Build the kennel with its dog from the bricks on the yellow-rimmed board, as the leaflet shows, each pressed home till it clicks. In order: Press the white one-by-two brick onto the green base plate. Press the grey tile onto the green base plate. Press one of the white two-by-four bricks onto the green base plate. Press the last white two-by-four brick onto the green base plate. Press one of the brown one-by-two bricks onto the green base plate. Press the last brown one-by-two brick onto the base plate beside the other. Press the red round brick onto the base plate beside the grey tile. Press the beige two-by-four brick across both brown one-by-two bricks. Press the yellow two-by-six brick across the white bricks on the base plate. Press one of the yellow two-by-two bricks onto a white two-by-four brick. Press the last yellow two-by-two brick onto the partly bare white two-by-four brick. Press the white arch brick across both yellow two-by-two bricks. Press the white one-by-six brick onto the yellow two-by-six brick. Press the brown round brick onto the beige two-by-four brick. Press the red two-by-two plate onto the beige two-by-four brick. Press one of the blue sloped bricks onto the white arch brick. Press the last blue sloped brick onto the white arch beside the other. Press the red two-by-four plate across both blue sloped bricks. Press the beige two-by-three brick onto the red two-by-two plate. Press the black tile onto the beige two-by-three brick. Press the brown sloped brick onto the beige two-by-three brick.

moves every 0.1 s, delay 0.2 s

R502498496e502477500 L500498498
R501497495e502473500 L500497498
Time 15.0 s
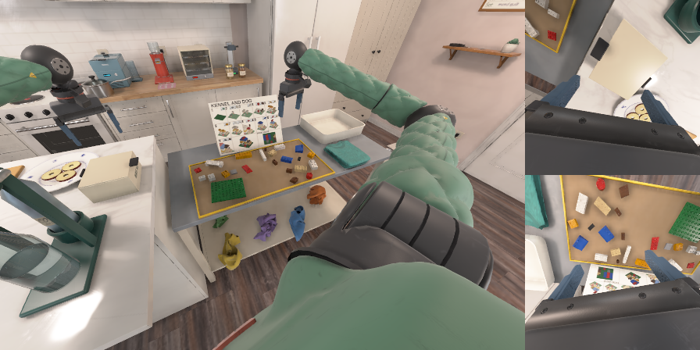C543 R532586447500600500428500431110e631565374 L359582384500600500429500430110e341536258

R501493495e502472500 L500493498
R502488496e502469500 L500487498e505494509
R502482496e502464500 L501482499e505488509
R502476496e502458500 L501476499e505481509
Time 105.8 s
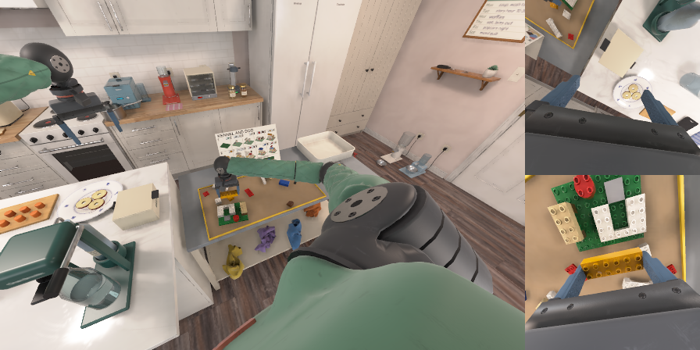C543 R454691408500600501403500477095e577625382 L360581384500600500429500430110e342536258

R497507491
R499504496
hold
hold
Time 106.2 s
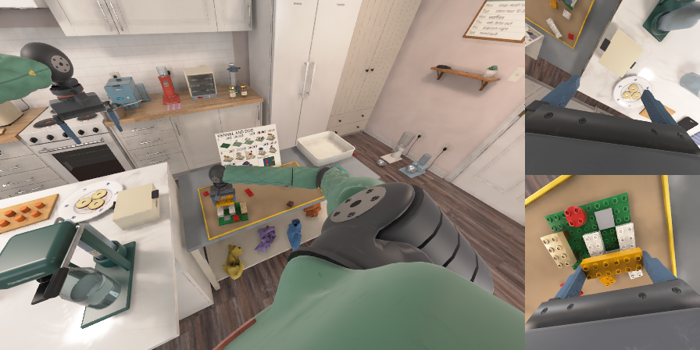C543 R450695399500600500403501477095e575629380 L361581384500600500429500430110e342536258

hold
R500505498
R500511498
R500512498
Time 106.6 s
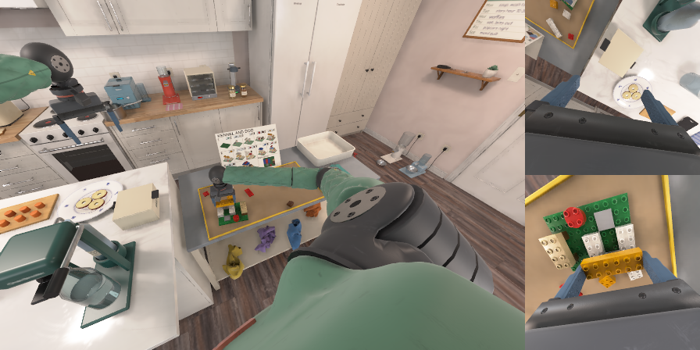C543 R450695399500600500403500477095e575630380 L361581384500600500429500430110e342536258

R500509499
R500506499
R500503499
R500501500
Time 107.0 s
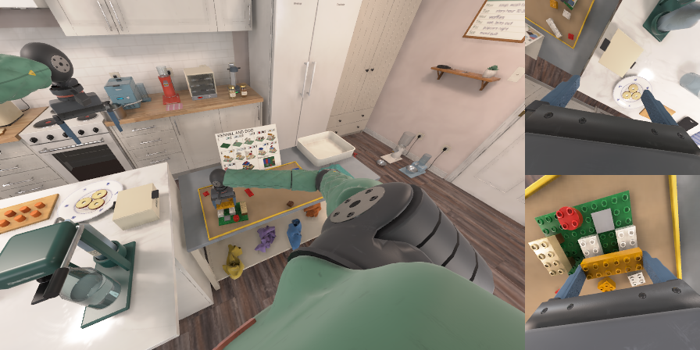C543 R450701399500600500403500477095e574632378 L361581384500600500429500430110e342536258

hold
R499499499
R499499497
R501499497
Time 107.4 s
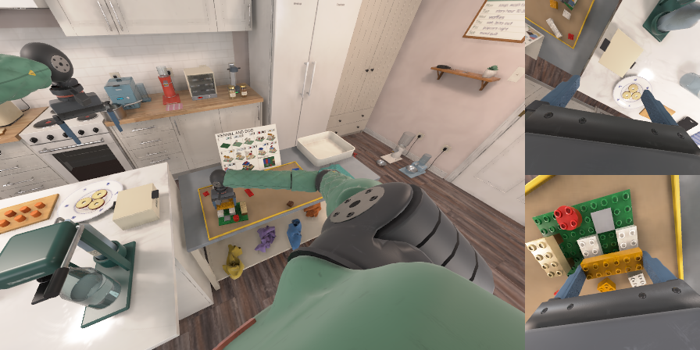C543 R450702400500600500403500477095e574632378 L361581384500600500429500430110e342536258

R503500498
R502506498
R501511497
R501515497
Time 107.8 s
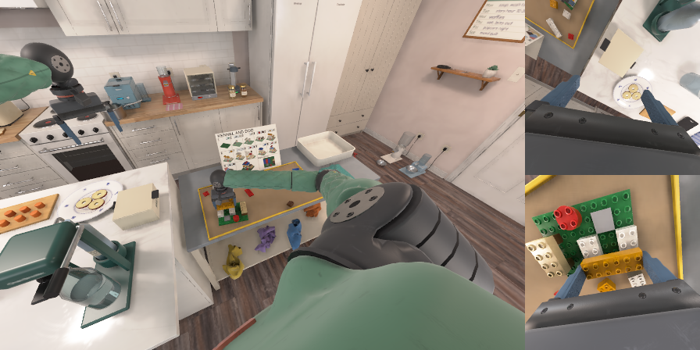C543 R450702399500600500403500477095e575632378 L361581384500600500429500430110e342536258

R502517497
R501511497
R501507498
R501503498
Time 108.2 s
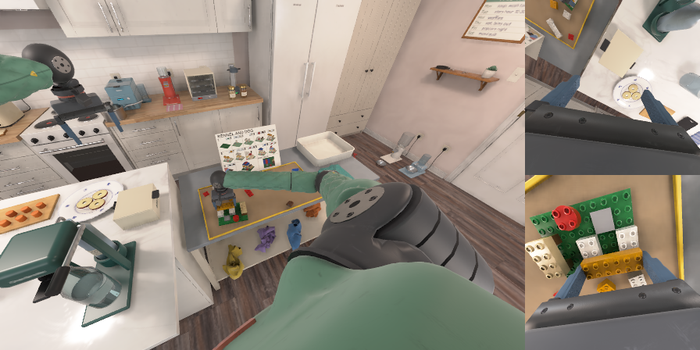C543 R449703400500600501403500477095e573633379 L360581385500600500429500430110e342536260

R500500499
R500499499
hold
hold
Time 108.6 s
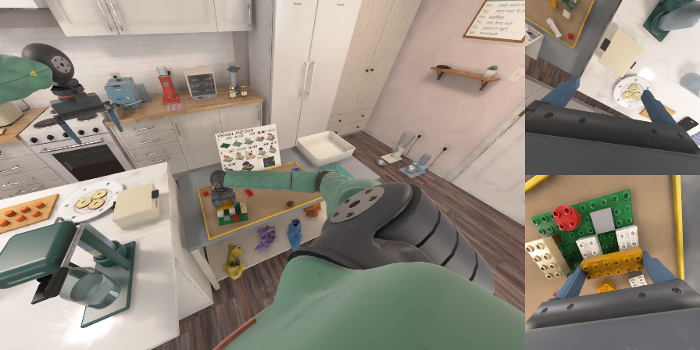C543 R450702399500600500403500477095e574633378 L360581385500600500429500430110e342536259

hold
R500498498500500500500
hold
hold
R500498499
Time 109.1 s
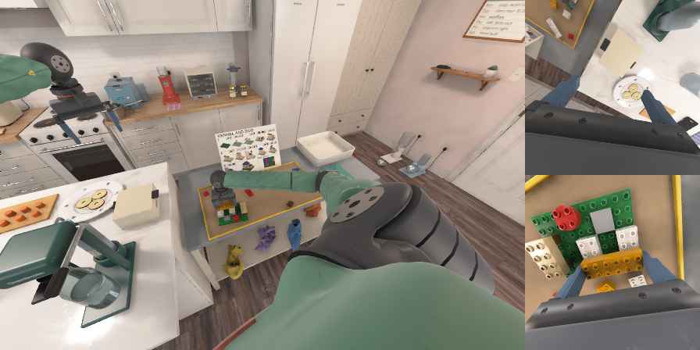C543 R450702399500600500403500477095e574633378 L360581384500600500429500430110e342536258

R500498499500500500510
R500498499500500500507
hold
hold
R500497499
